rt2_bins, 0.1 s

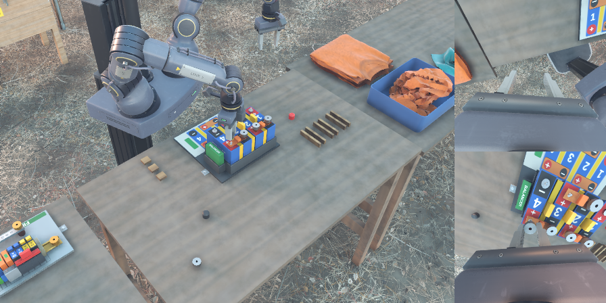R 472 -161 177, 0 0 -100, -10 99 0, 25. L 371 330 217, 0 0 -100, -63 -77 0, 58. Base. Camera 992 -1107 1213, -34 60 -72, 87 49 0

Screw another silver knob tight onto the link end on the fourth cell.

0 128 128 124 128 128 128 255 128 128 128 128 128 128 121 128 128 128
